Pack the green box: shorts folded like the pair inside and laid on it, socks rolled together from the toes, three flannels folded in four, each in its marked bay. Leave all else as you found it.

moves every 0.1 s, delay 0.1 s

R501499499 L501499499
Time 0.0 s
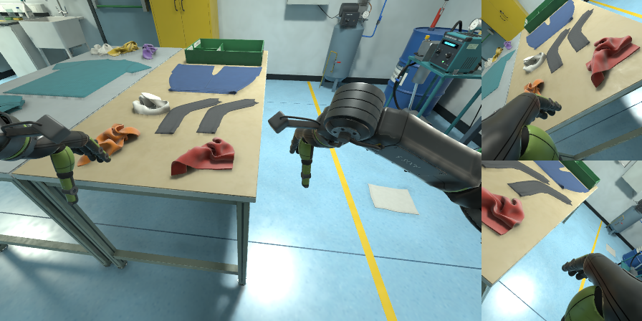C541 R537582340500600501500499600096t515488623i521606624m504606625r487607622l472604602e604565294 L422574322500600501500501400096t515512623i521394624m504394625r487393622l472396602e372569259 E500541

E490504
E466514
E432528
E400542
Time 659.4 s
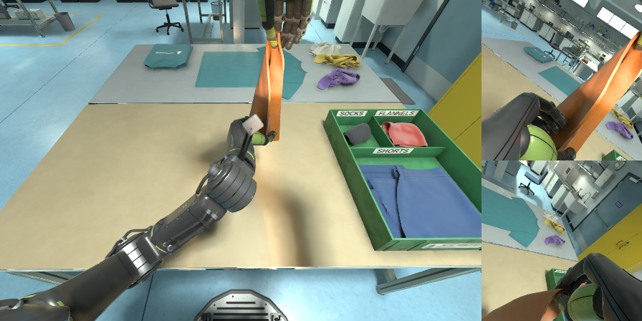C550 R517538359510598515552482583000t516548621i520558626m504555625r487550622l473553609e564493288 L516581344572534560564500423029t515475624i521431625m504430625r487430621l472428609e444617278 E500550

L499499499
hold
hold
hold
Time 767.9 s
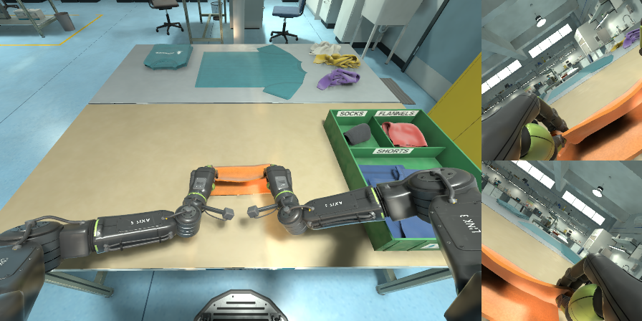C550 R524647354489580559496440580000t512548621i521555625m502557626r488550622l473551610e594582296 L478646352513580559496560420000t510452621i520448624m504443626r488450622l472448609e401600278 E500550

L499499499
hold
hold
hold
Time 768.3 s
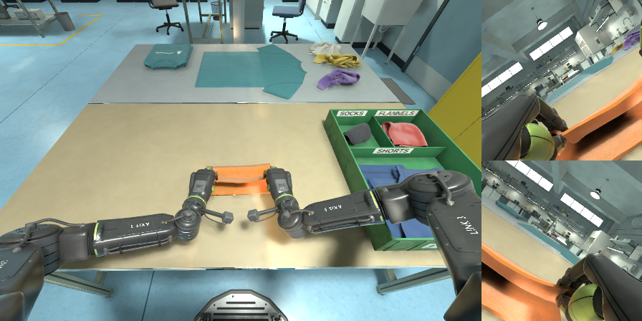C550 R524648353488579561496439579000t512548621i521555625m502557626r488550622l473551610e594583295 L478647351514578561495562421000t510452621i520448624m504443626r488450622l472448609e401601277 E500550

R500499500 L500500500
R500500501
L500500500
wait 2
R501500497502500500500 L500500496501500500500
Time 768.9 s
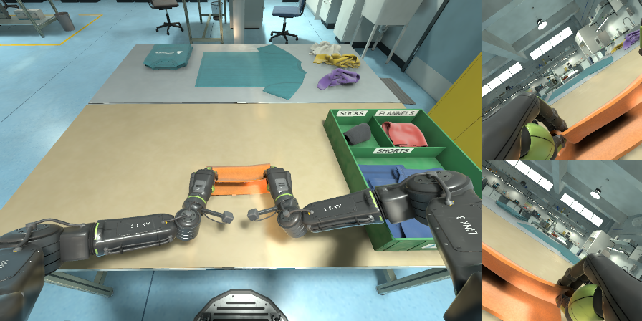C550 R524648353488579561496439579000t512548621i521555625m502557626r488550622l473551610e594583295 L478647352514578560495562421000t510452621i520448624m504443626r488450622l472448609e401601277 E500550

R501503494 L501502494502500499500
R501504492502500500500 L501504493503500500500
R500504493503500500500 L500504494503500500500
L500502496
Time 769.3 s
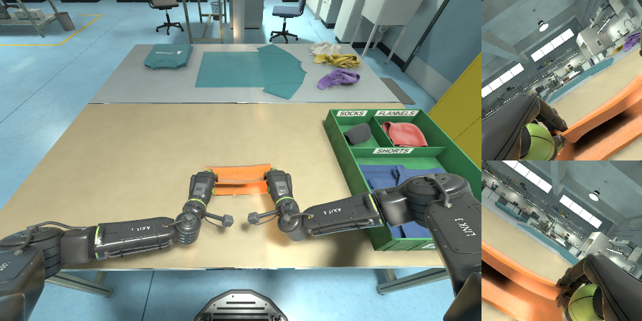C550 R524649351488577562496437577000t512548621i521555625m502557626r488550622l473551610e594585294 L478648350514577562495563423000t510452621i520448624m504443626r488450622l472448609e401602276 E500550

hold
L500499499
R500499499
Rt507526485i498480491 Lt510474485
R500499498t506518491i499485494m502491496r500502500l499502500 Lt508482491i500512495m501510496r500499500l500499500
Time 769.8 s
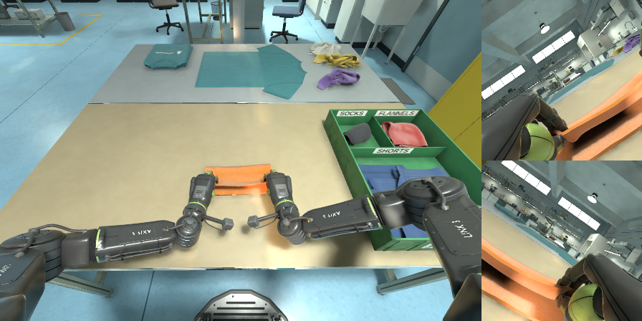C550 R524650351488576564496436576000t512548621i521555625m502557626r488550622l473551610e593586294 L478649349514576563496564424000t510452621i520448624m504443626r488450622l472448609e402603275 E500550

R500498498t503501500i498496498m502498498r500507500l500504499 L500498498t506500499i501501499m500503498r500493500l500494500
R500498498t502488503i497504500m501502499r500511500l499509500 Lt505513503i501494501m500498499r500490500l500491500
R500498498t502485503i498506500m501504499r500508499l500507500 L500498497t506515503i500491501m501498499
R500498498t504482503i499507500m501505499r500507500l500509500 Lt507517504i499489501m501496499r500493500l501493500
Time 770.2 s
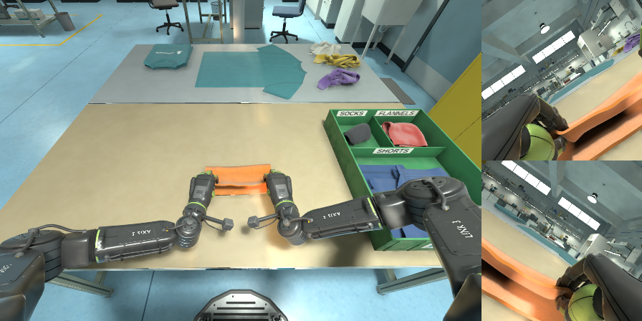C550 R524650350488576564496436576002t513541623i521558625m504559626r488558622l472557609e593586294 L478649349514576563496564424001t511459622i521444625m504441625r488442622l472441609e401603275 E500550

R501498498t501490501i500506500r500505500l500507500 L500498498i500492500m500495500r500494500l501494500
R501498498t500495500i500505500m500505500r500505500l500507500 L500498498t500506500m500495500r500494500l500494500
R500498498t500496500i500505500m500505500r500506500l500507500 L500498498t499503499i500496500m500495500r500494500l500494500
R500498497t500497500 L500498498t499503499i500497500l500495500
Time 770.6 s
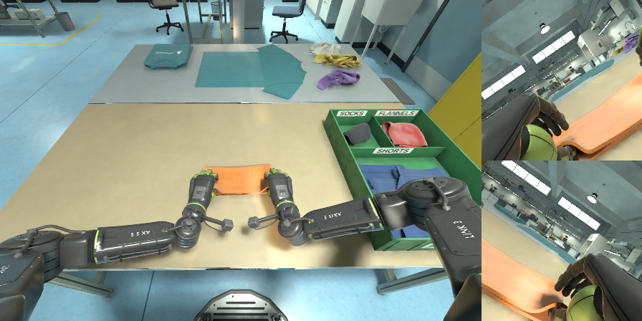C550 R524649350488576564496436576021t515528624i521565625m504565625r488565621l472566609e594586294 L478648348514576563496564424022t516472625i521435625m504435625r488435622l472433609e401603275 E500550

Rt500495500i500505500m500505500r500506500l500506500 L500498498t499505500i500495500m500495500r500495500l500494500
R500499498 L500498497
R500498498
hold
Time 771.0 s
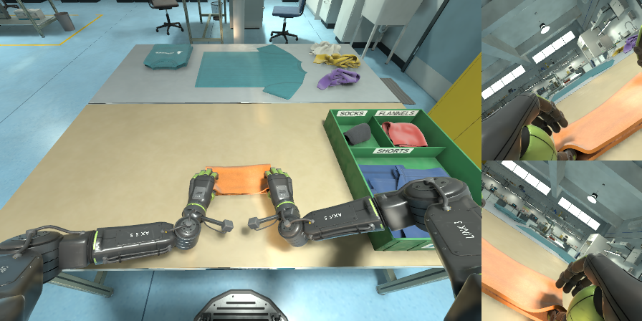C550 R524649349488576564496436576032t515523624i521570625m504570625r488571621l472573609e594586294 L478648347514576563496564424032t515477624i521430625m504430625r488429622l472427609e401603274 E500550

hold
hold
R500499496 L500499496
R501499493 L499499493
R501499491 L499499491
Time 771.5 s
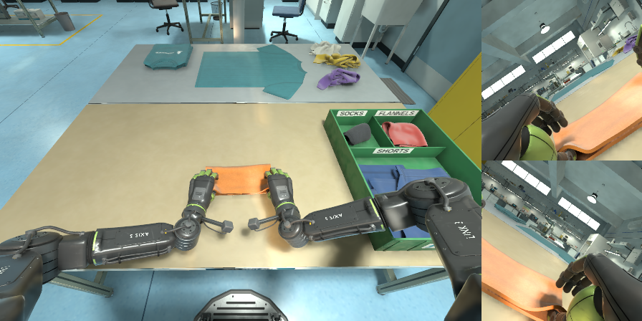C550 R524649348488576564496436576033t515523624i521571625m504571625r488572621l472573609e594586293 L478648347514576563496564424033t515477624i521429625m504429625r488429622l472427609e401603274 E500550

R501499492e501499500 L499498491
R502499492e501498500 L498499492
R502499492 L498500492
R502500492 L499499492
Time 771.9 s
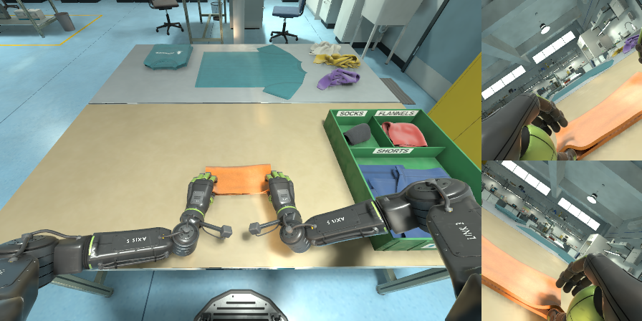C550 R525649345488576564496435576033t515523624i521571625m504571625r488572621l472573609e595586293 L477648344514576563496564424033t515477624i521429625m504429625r488429622l472427609e399603272 E500550

R501499492 L499499492
R501499492 L499499492
R502499492 L499499492
hold
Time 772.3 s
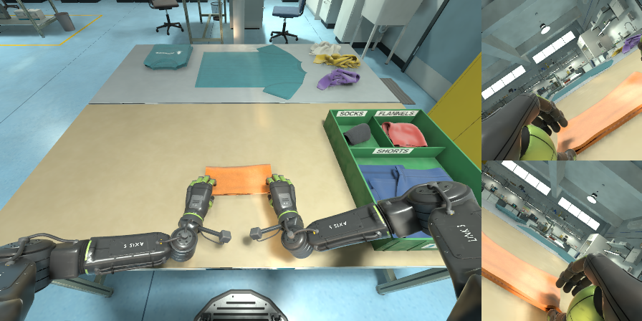C550 R525649342488576564496436576033t515523624i521571625m504571625r488572621l472573609e596587292 L477648340514576563496564424033t515477624i521429625m504429625r488429622l472427609e398603271 E500550

hold
hold
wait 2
R499494499i500501500 L499497498
R499490498t500499500m500501500r500501500l500501500 L498495497
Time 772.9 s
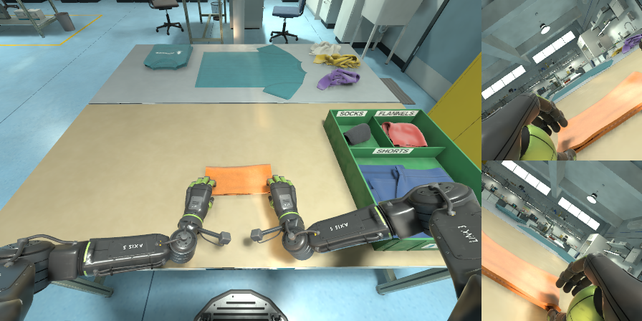C550 R526649341488576564496436576033t515523624i521571625m504571625r488572621l472573609e596587291 L477648340514576563496564424033t515477624i521429625m504429625r488429622l472427609e398603270 E500550

R499487498499498499500i500501500 L497494497
R499485499499496498500t500498500i500502500m500502500r500502500l500502500e506486504 L497494496e497496502
R498483500498494497500e508481505 L497492496
R498482501497491496500t500497500i500502500m500502500r500502500l500502500e511477504 L496491496499500500500i500499500m500499500r500499500l500499500
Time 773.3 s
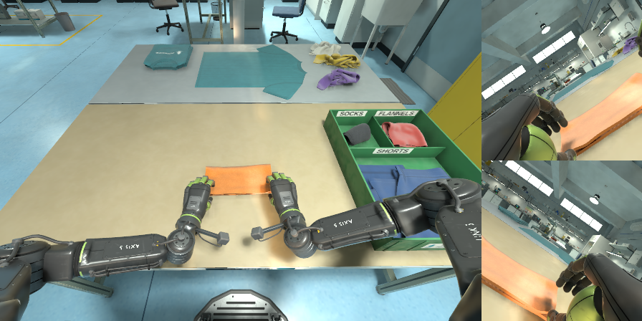C550 R525644341487577563493436577035t515522624i521572625m504572625r488573622l472574609e598583292 L475646339514576563496564424033t515477624i521429625m504429625r488429622l472427609e397602270 E500550

R496481501496488495500t500498500e512474503 L495490496498501501500
R495480502496487495500t500497500i500502500m500503500r500502500l500503500e512472502 L494489496497502501500t500501500
R493480503496486495500m500502500 L493488495497502500500
R492481504496486494500t500497500i500503500m500503500r500503500l500503500 L492488495496502500500
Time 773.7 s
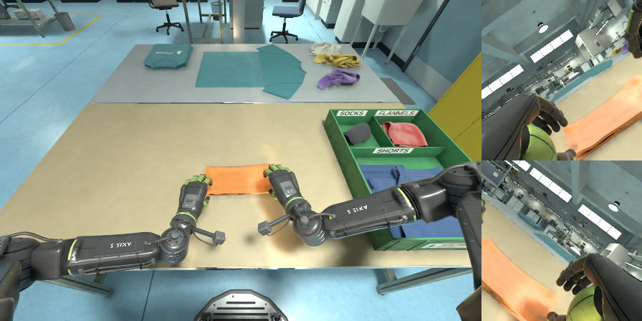C550 R523636342483581556477441577040t515519624i521574625m504574625r488575622l472577609e603573293 L473642337514578561494562422034t515478624i521428625m504428625r487428622l472426609e393599270 E500550

R491482505495485493500 L491487495496502501500
R489482506495484494500t500497500i500503500m500503500r500503500l500503500 L490485496496502501500
R488483506495484494500e502473503 L489484495496502501500
R487485507495483493500t500497500i500503500m500503500r500503500l500503500e498477504 L488484495496502501500t500501500i500499500m500499500r500499500l500499500
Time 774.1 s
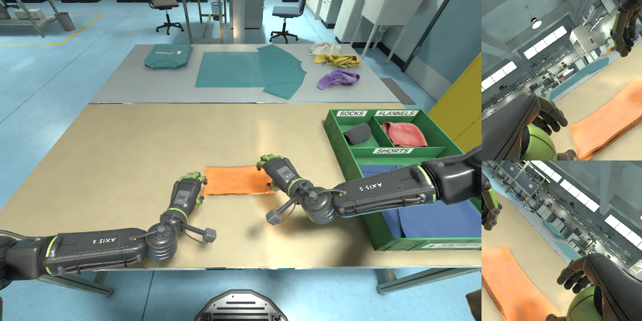C550 R519629344480586546454450573046t515516624i521577625m504578625r488578622l472580609e605560295 L470637335515581556491557419035t515478624i521428625m504428625r487428622l472426609e388593269 E500550

R485488508495483493500e492477508 L487483496496502501500
R485490509494483493500t500497500i500503500m500503500r500503500l501502500 L487483496496503501500m500499500r500499500l500499500
R485492510494483493500 L486482496496503501500
R485494510495483493500t500497500i500503500m500502500r500503500l500503500 L485482496496502500500l500499500
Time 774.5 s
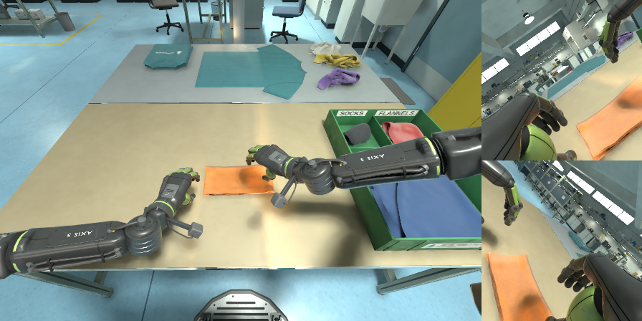C550 R513625347479592534432462562052t515513624i521580625m504581625r487581621l472583609e602549298 L464630333516585550487552416036t514479624i521427625m504427625r487427622l472425609e381585266 E500550

R485497509495483493500l500502500 L484482496496502500500
R486498509495483493500t500497500i500503500m500503500r500503500l500503500 L484481496496503501500t501501500i500499500m500499500r500499500
R487501508495484493500 L484481497496503501500
R487504507495484493500t501497500i500502500m500503500r500502500l500502500 L484481497496502501500
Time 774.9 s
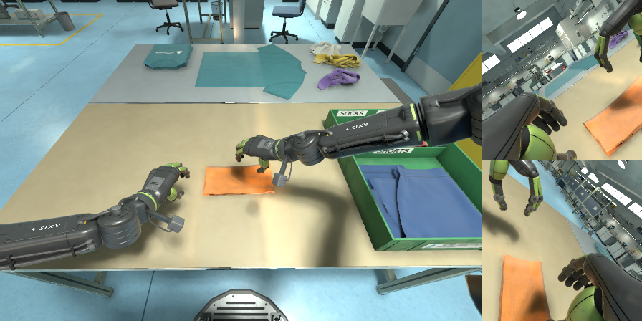C550 R507624351482596522414474545058t514510624i521583625m504583625r487584622l472586609e590538304 L458623332517588544484547413037t515479624i521427625m504427625r487427622l472424609e375575262 E500550

R489506507495484494500 L484482497496502501500
R490507507496485494500t500498500i500502500m500502500r500502500l500502500 L484482498496502501500
R492508505496486494500i500502500r500502500 L485482498496502501500
R493509504496487495500t500498500i500503500m500502500r500503500l500502500 L486483497497502500500t500501500l500499500
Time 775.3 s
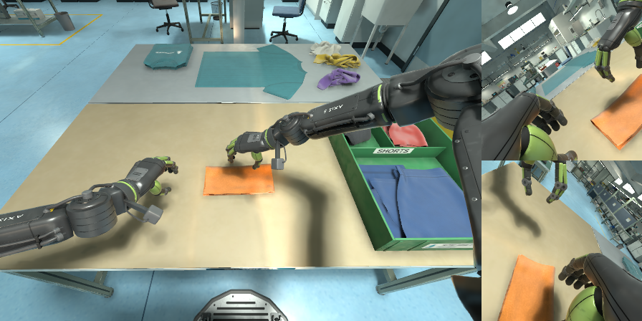C550 R502627354488599511404486525063t515508624i521586626m504586625r487586622l472589609e576535309 L450616331517591538480541411038t515480624i521427625m504426625r487426622l472424609e371565255 E500550

R494509503496488495500i500502500r500502500e481514506 L487484497497502500500
R496509503497489495500t500498500m500502500r500502500e484518506 L487485498
R497510502497491496500i500501500e487518504 L488487499498501501500
R498509501498492497500t500498500i500501500l500503499e488518504 L490489499498501501500i500499500m500499500r500499500
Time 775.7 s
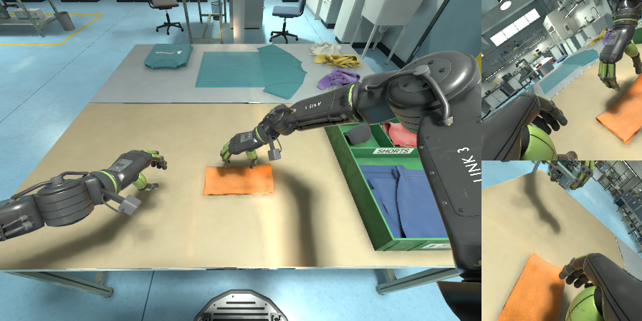C550 R499631355494600504401494509066t515506624i521588626m504588625r487589622l473589609e568540311 L445610330518592534478538410039t515480624i521426625m504426625r487426622l472424609e368558248 E500550

R499508501498493497500m500501500e490515502 L491490499498501501500
R500506500499494498500t500499500e492513502 L493492498498501500500
R500503499499497499500e494507501 L497494499
Re498504500
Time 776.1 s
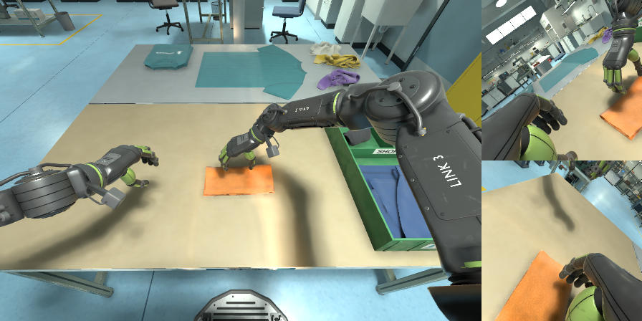C550 R498636356499600500400499497069t515504624i521589626m504589625r487589622l473592608e564546313 L440606329517594531476534409040t515481624i521426625m504425625r487425622l472423609e367555244 E500550

L501498499
hold
hold
hold
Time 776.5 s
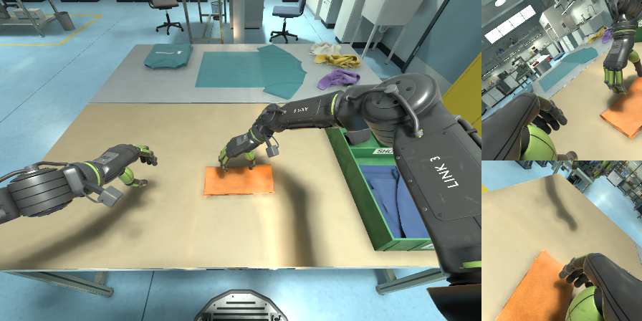C550 R498636356500600500400500496070t515504624i521589626m504589625r487589622l473592608e563547313 L440606329518594531476534409040t515481624i521426625m504425625r487425622l472423609e367555244 E500550

L502499499
hold
hold
hold
R500512497e500515501
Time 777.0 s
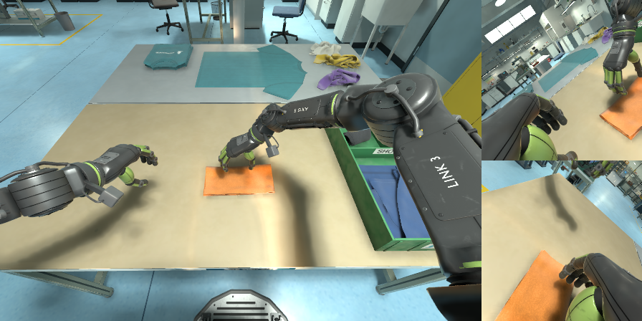C550 R498636356500600500400500496070t515504624i521589626m504589625r487589622l473592608e563547313 L440606329518594531476534409040t515481624i521426625m504425625r487425622l472423609e367555244 E500550

R499525495e502529500
R499532494e501534499
R499529495e501531497
R499522496e499525497
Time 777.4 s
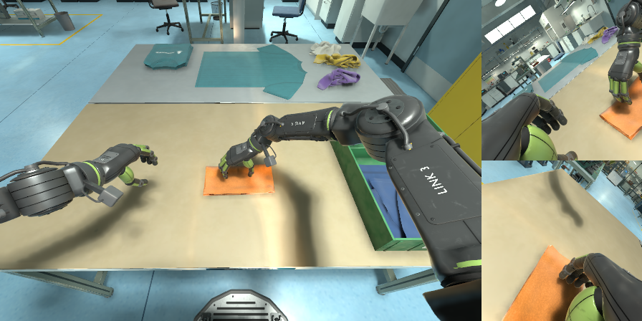C550 R498646355500600500400500496070t515504624i521589626m504589625r487589622l473592608e564556313 L440605329518594531476534409040t515481624i521426625m504425625r487425622l472423609e367555244 E500550

R500513498e498517498
R500509498e498512498
R501508498e499511498
R501504499
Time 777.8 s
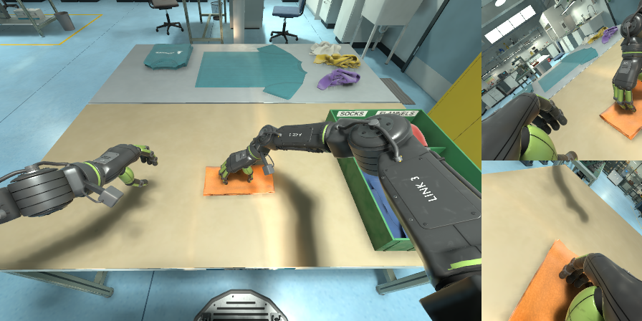C550 R498653354500600500400500496070t515504624i521589626m504589625r487589622l473592608e564564312 L440606329518594531476534409040t515481624i521426625m504425625r487425622l472423609e367555244 E500550

hold
hold
R501502499
hold
R501502499
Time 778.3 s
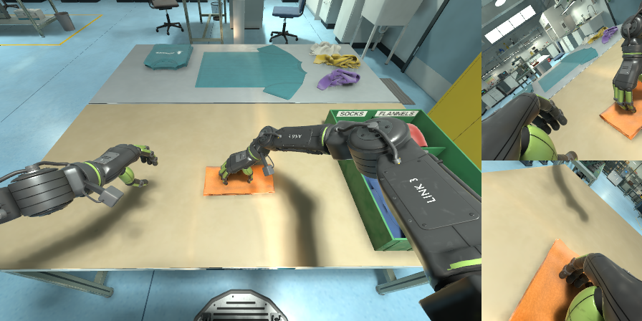C550 R497654355500600500400500496070t515504624i521589626m504589625r487589622l473592608e564566311 L440606329518594531476534409040t515481624i521426625m504425625r487425622l472423609e367555244 E500550

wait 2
Rt500501500r500496500l500496501
Rt500513500i500494500m500497500r500494500l500494501
Rt501525498i500488500m500493500
Rt502533495i499483499m500490499r500497500l500497500
Rt502525495i499484498m500489499r500494500l500494500
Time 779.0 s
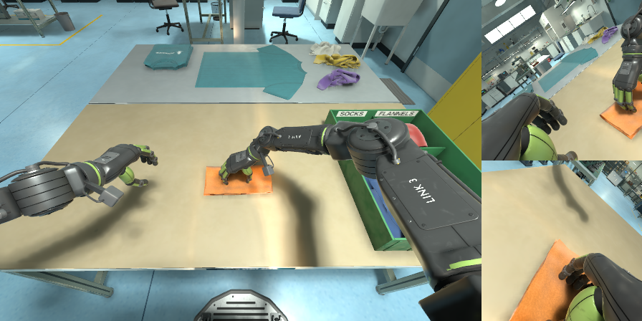C550 R497654355499600500400499496056t515514624i521584626m504586625r487585622l473586609e564566312 L440606330518594531476534409040t515481624i521426625m504425625r487425622l472423609e367555244 E500550

Rt501511498m500490500r500489500l500490500
R502501498t499499501i500494499m500492500r500488500l500488500
Rt499495502i500498500m500496500r500493500l500493500
Rt499488503i501504501m500502501r500501500l500501500
